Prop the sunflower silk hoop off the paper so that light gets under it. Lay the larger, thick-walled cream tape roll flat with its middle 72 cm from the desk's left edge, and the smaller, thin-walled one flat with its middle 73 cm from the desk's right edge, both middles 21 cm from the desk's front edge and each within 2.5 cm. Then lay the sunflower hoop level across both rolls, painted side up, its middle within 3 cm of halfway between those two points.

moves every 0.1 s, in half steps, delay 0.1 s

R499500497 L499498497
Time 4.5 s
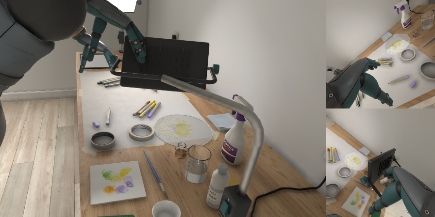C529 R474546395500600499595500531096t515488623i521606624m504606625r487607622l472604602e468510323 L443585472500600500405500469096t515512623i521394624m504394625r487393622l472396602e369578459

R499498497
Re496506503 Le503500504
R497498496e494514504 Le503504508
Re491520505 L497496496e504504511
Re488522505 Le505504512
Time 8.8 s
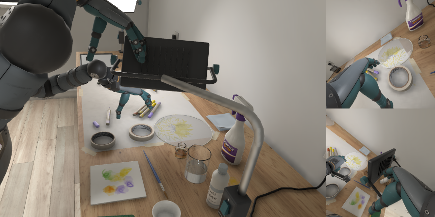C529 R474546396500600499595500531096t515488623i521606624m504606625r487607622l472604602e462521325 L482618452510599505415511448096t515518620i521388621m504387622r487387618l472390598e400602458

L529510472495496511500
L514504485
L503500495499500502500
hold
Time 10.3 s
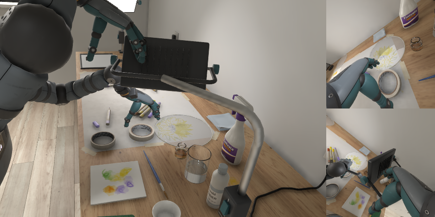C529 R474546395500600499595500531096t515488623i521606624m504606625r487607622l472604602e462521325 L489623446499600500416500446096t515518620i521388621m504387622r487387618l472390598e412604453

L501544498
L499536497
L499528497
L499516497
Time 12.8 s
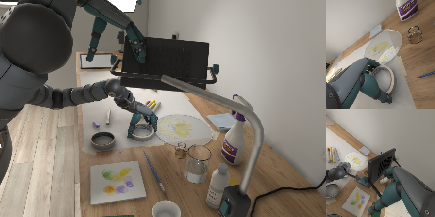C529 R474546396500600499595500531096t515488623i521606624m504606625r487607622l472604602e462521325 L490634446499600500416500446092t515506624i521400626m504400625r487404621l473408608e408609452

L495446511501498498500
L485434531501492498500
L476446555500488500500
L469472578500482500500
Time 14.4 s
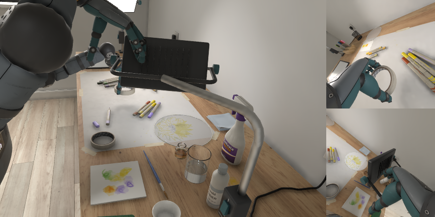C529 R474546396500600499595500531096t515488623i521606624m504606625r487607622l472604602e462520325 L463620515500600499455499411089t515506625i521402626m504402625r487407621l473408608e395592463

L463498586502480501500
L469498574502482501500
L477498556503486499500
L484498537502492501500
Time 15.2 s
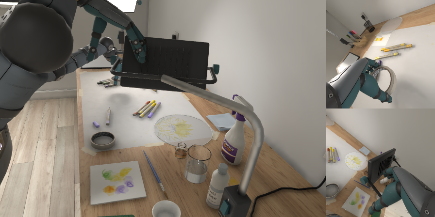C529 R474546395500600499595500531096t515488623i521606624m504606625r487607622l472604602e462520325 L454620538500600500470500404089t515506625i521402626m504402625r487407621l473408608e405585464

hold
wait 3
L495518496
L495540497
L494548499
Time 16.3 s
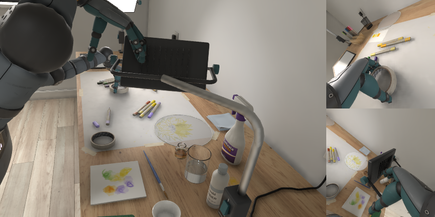C529 R474546396500600499595500531096t515488623i521606624m504606625r487607622l472604602e462520325 L454632538500600500470500405089t515506624i521402626m504403626r487407621l473407608e404590463

hold
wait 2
Lt500494501i500502500m500503500r500501500l500499500
Lt499500500i500501500m500501500r500500501l500501500
Lt500501500i500499500m500499500r500499500l500499500
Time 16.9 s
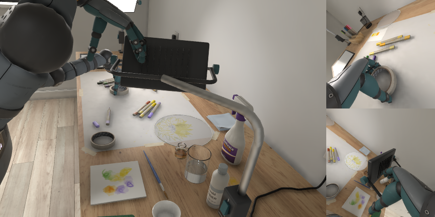C529 R474546396500600499595500531096t515488623i521606624m504606625r487607622l472604602e462520325 L454634538500600500470500404089t515507624i521402626m504403626r487407621l473407608e404590463

Lt500501500m500498500r500498500l500498499
Lt500501500m500497500r500497500l500499500
Lt500501500i500498500m500497500r500497500l500498499
Lt500507497i500490496m500490498r500489500l500491496
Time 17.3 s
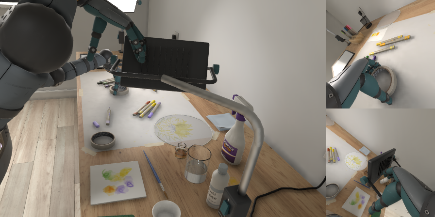C529 R474546395500600499595500531096t515488623i521606624m504606625r487607622l472604602e462520325 L454634538500600500470500404095t515510624i521400626m504400626r487405622l473406607e404590463

Lt501509495i500487494m500490497r500485497l499486492
Lt501506497i500491496
Lt500501499
Lt502499501l499494496
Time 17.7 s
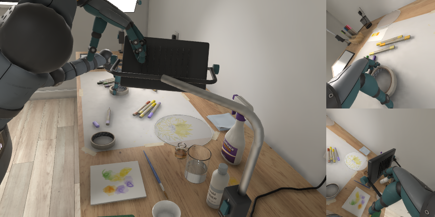C529 R474546396500600499595500531096t515488623i521606624m504606625r487607622l472604602e462520325 L454634538500600500470500404096t515519620i521392623m504390623r487390620l473396602e404590463

Lt501499501l499496498
Lt500499501l499497498
hold
Ll500501500
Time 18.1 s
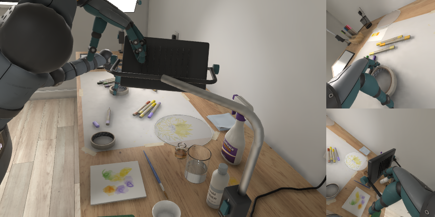C529 R474546396500600499595500531096t515488623i521606624m504606625r487607622l472604602e462520325 L454634538500600500470500404096t516517621i521392623m504389623r487389619l472391599e404590463

hold
hold
Ll500499500
hold
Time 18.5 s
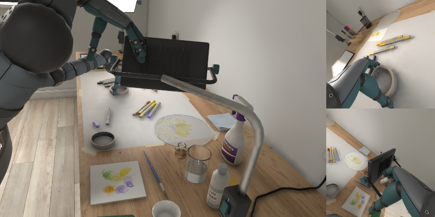C529 R474546396500600499595500531096t515488623i521606624m504606625r487607622l472604602e462520325 L454634538500600500470500404096t515517621i521392623m504389623r487389619l472392599e404590463

hold
hold
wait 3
L498486495
L498464495
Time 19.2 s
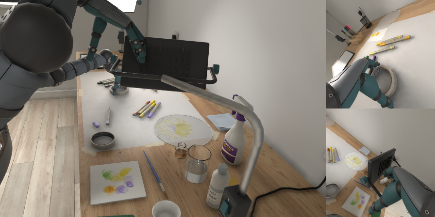C529 R474546396500600499595500531096t515488623i521606624m504606625r487607622l472604602e462520325 L454634538500600500470500404096t515517621i521392623m504389623r487389619l472391599e404590463

L499444488
L497434474500506500500
L498446454500516500500
L497470437500526500500e439504506
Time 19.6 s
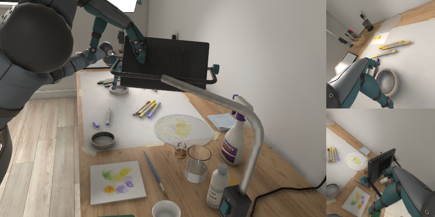C529 R474546396500600499595500531096t515488623i521606624m504606625r487607622l472604602e462520325 L454623536500600500469500405096t515517621i521392623m504389623r487389619l472391599e401588464

L500488422500532500500
L500496413500534500500
L502500410498534499500
L503502408498534499500
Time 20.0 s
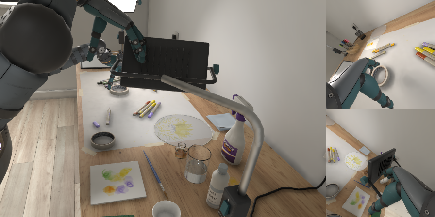C529 R474546396500600499595500531096t515488623i521606624m504606625r487607622l472604602e462521325 L454619520500600501448501414096t516517621i521392623m504389623r487389619l472391599e386588465

L500502409498536499500e452492494
L500500409498536499500e465510490
L499500411498534499500e475522488
L499500411498534499500
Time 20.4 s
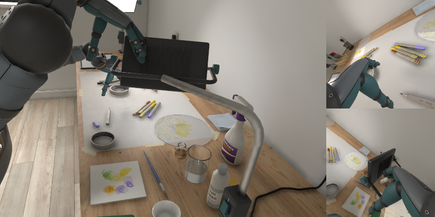C529 R474546395500600499595500531096t515488623i521606624m504606625r487607622l472604602e462521325 L455620501500600501428501431096t516517621i521392623m504389623r487389619l472391599e374587463

L501500411497534501500
L501500411499534502500
L501502411500534500500
L501502411500534500500
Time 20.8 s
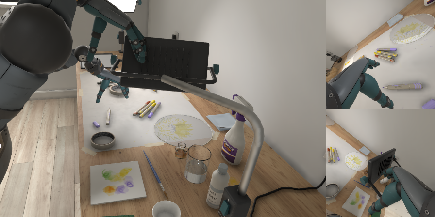C529 R474546396500600499595500531096t515488623i521606624m504606625r487607622l472604602e462521325 L455620481500600501412500452096t516517621i521391623m504389623r487389619l472391599e371593460

L501500411498534499500
L501500411497534501500
L500500413499534502500
L501500411500536500500
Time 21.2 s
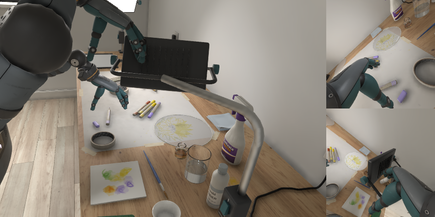C529 R474546395500600499595500531096t515488623i521606624m504606625r487607622l472604602e462521325 L455620462500600500403500477096t516517621i521391623m504389623r487389619l472391599e370596459

L503498412498534499500
L502498414498534499500
L500500418500532500500
L499500428500526500500
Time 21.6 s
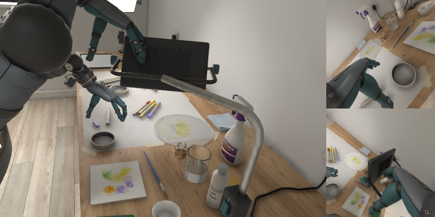C529 R474546395500600499595500531096t515488623i521606624m504606625r487607622l472604602e462521325 L456620443500600500400500503096t516517621i521391623m504389623r487389619l472391599e371595460

L499500446498520499500
L500500464498514499500
L500498478500508500500
hold
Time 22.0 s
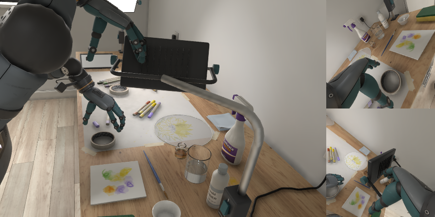C529 R474546395500600499595500531096t515488623i521606624m504606625r487607622l472604602e462521325 L456621431500600500402500519096t516517621i521391623m504389623r487389619l472391599e374592462

hold
hold
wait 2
L500500500
hold
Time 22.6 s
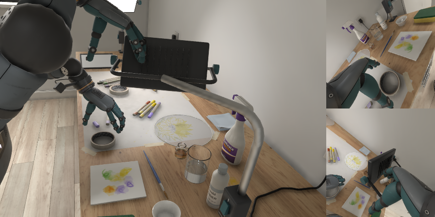C529 R474546396500600499595500531096t515488623i521606624m504606625r487607622l472604602e462521325 L456620430500600500402500521096t516517621i521391623m504389623r487389619l472391599e375591462

hold
L499500497
hold
L499502497t500496502i500502501m500502502r500502501l500503502
L497518496t500495501i500504501m500501500r500504502
L497536496t500490503i500505502m500502500
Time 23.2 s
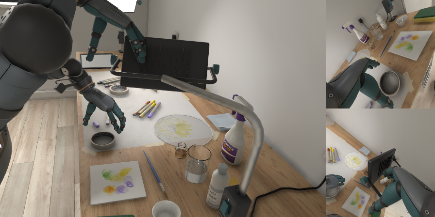C529 R474546395500600499595500531096t515488623i521606624m504606625r487607622l472604602e462521325 L456621430500600500402500521096t515516621i521392623m504389623r487389619l472392600e375591462

L497544496t500499500i501500500m500502501
L496544498
L497538496i500498499
L499530497
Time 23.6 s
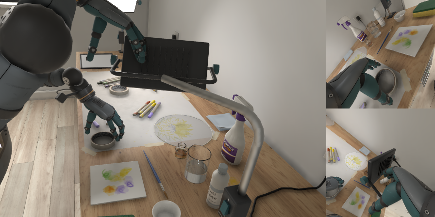C529 R474546395500600499595500531096t515488623i521606624m504606625r487607622l472604602e462521325 L456630430500600500402500521096t515511623i521395624m504392624r487393621l472394601e372596460

L499516497
L498504499
hold
hold
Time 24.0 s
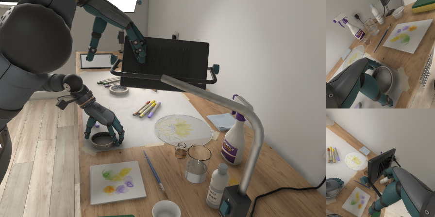C529 R474546395500600499595500531096t515488623i521606624m504606625r487607622l472604602e462521325 L456634430500600500402500521096t515513622i521397625m504392625r487393621l472394601e371598459

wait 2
Lt499490502i500502500m500503500r500501501l500502502
Lt499488502i500504500m500505500r500504501l500504502
hold
Lt500498501i500497499m500506501r500505500l500504502
Li501494498m500506500r500504500l500505503
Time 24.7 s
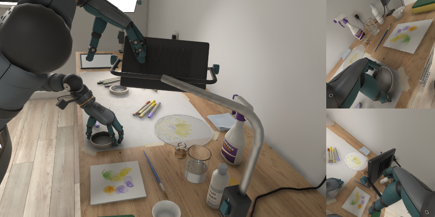C529 R474546395500600499595500531096t515488623i521606624m504606625r487607622l472604602e462521325 L456634430500600500402500521091t515504624i521402627m504397625r487396622l472400605e371598459

Lm500506500r500504500l500506503
Lt501500500m500505500r500505500
Li500496499m500506501
Lt500501500m500505500r500505500l500503501
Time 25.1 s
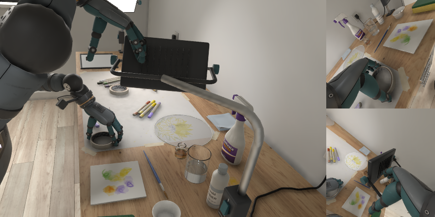C529 R474546395500600499595500531096t515488623i521606624m504606625r487607622l472604602e462521325 L456634430500600500402500521088t515505625i521400626m504404625r487401622l472407608e371598459

Lm500505500r500505500l500504501
Lt500493501i500501500m501500500r500502500l500497499
Lt500486502i500505501m501500500
L499496497t500482502i500507502m500502500
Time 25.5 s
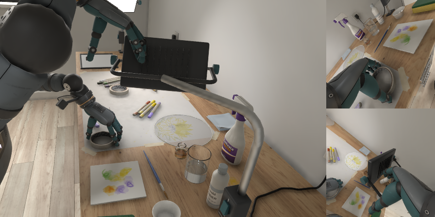C529 R474546395500600499595500531096t515488623i521606624m504606625r487607622l472604602e462521325 L456634430500600500402500521089t515506624i521397625m504407625r487407622l472410609e371598459

L499476497t500487501m500506500
L501454503i500505502m500510500
L510440525t500491501
L521438548
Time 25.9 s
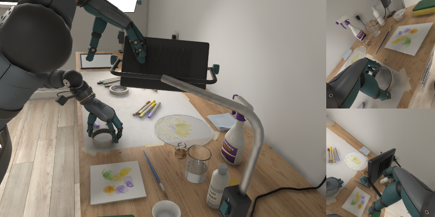C529 R474546396500600499595500531096t515488623i521606624m504606625r487607622l472604602e462521325 L456629430500600500402500521081t516499625i521402627m504404625r487406622l472405607e372595460

L532460571i499501500
L541486589
L541498598
L539498599
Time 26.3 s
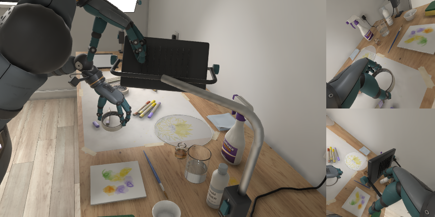C529 R474546396500600499595500531096t515488623i521606624m504606625r487607622l472604602e462521325 L463621445500600500402499521078t516499626i521406627m504406625r487406622l472405607e377590463

L532498600
L524498601i500498500
L512500604
L499500606
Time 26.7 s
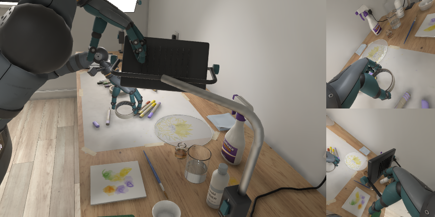C529 R474546396500600499595500531096t515488623i521606624m504606625r487607622l472604602e462521325 L471620468500600500402500521078t516498626i521406627m504406625r487406622l472405607e386592464

L484500606
L473502600
L472516589
L476534573
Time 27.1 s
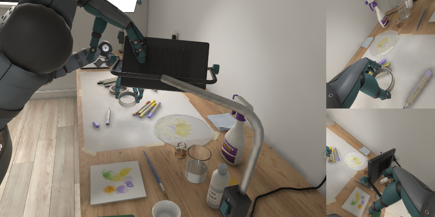C529 R474546396500600499595500531096t515488623i521606624m504606625r487607622l472604602e462521325 L469621492500600500402500521078t516498626i521404627m504406625r487406622l472405607e394590464

L483546543
L493548514
L496540500
L496528498t499492500i500501500m500506500r500501500
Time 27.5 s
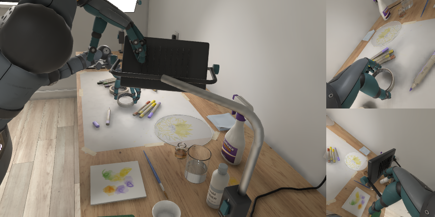C529 R474546396500600499595500531096t515488623i521606624m504606625r487607622l472604602e462521325 L466630502500600500402500521078t516498626i521404627m504406625r487406622l472405607e399591463

L497514496
hold
Lt499491500i500502500m500508500r500501500l500501501
hold
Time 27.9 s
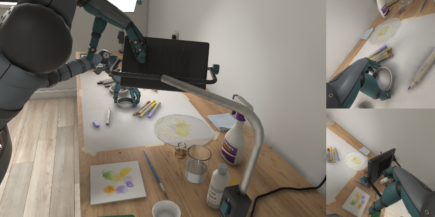C529 R474546395500600499595500531096t515488623i521606624m504606625r487607622l472604602e462521325 L465634503500600500402500521078t516498625i521405627m504406625r487407622l472406607e398592463

Lt499493500m500506500
Lt500498500i500500501m500502500l500499500
L497498496t500501500i500499500m500499500r500499500l500498499
Li500498500m500498500r500498500l500498499
L499494497t500502501i500497500m500498500r500497500l500497499
L499484497i500497499m500498500r500496500l499495498
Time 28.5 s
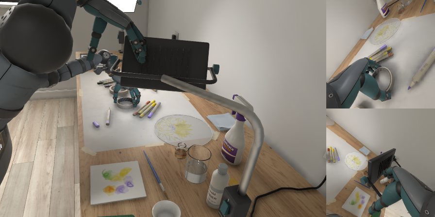C529 R474546396500600499595500531096t515488623i521606624m504606625r487607622l472604602e462521325 L465634503500600500402500521081t515500625i521404627m503405625r487407622l473407608e398592463

L498472495t500506500i500494498m500493500r500492500l500493497
L498454490t500511497i500489496m500488499r500487499l500492496
L499442479t500511497i500486495
L500454453498494499500i501488495m501494499l500495497
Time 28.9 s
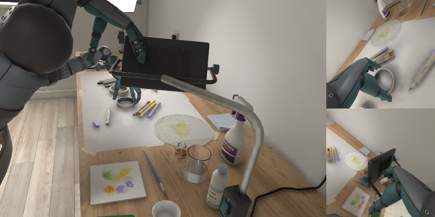C529 R474546396500600499595500531096t515488623i521606624m504606625r487607622l472604602e462521325 L465628502500600500402500521093t515507625i521400626m503397625r487397622l472400604e398590464

L503474426496486498500i501493497l500496498
L503490408496484500500t500502499i501498499
L503500397496484500500
L504506391496484500500i500498499e450490498
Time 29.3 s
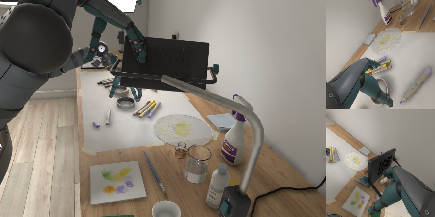C529 R474546395500600499595500531096t515488623i521606624m504606625r487607622l472604602e462521325 L466621488500600499401500513096t515514623i521394624m504392624r487392621l472394601e387591464

L503506388496484500500e461488499
L504506391495482497500
L504506391495482497500
L503504393496484500500
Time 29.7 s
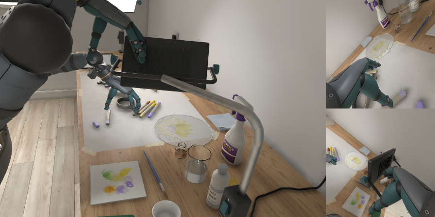C529 R474546395500600499595500531096t515488623i521606624m504606625r487607622l472604602e462521325 L467623465501600497400501500096t515514622i521396625m504391624r487392621l472394601e378589464

L503506393496484500500
L503506393496482500500
L503506393496482500500
L505506393496484500500
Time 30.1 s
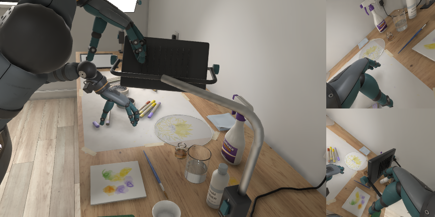C529 R474546395500600499595500531096t515488623i521606624m504606625r487607622l472604602e462521325 L468625441501600494401501487096t515514622i521396625m504391624r487392621l472394601e382594462

L505506393496484500500
L503506402496484500500
L504506415496486500500
L503514435497490501500
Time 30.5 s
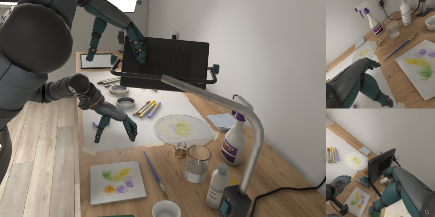C529 R474546395500600499595500531096t515488623i521606624m504606625r487607622l472604602e462521325 L469626418503600491403500474096t515514622i521396625m504391624r487392621l472394601e398607455

L501522456498494499500
L500528473
L501534485500500500500
L504530482
